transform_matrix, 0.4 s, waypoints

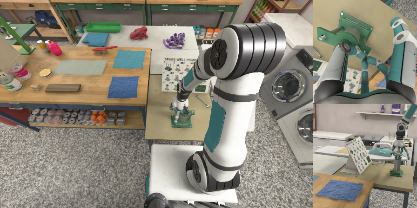R 448 58 178, 1 1 -100, 49 87 2, 8, tips 0 -12 132, 90 -29 144, 8 10 132, -7 10 132, -90 -29 145. Base. Camera 12 190 938, 54 2 -84, 3 -100 0
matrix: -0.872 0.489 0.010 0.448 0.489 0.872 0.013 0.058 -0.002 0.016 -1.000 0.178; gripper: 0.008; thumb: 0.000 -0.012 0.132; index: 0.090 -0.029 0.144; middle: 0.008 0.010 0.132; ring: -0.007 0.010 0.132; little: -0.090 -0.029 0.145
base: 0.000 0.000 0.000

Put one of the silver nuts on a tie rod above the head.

matrix: -0.874 0.487 0.013 0.448 0.487 0.873 0.016 0.058 -0.003 0.020 -1.000 0.168; gripper: 0.000; thumb: 0.000 -0.010 0.131; middle: 0.005 0.007 0.130; ring: -0.004 0.008 0.130
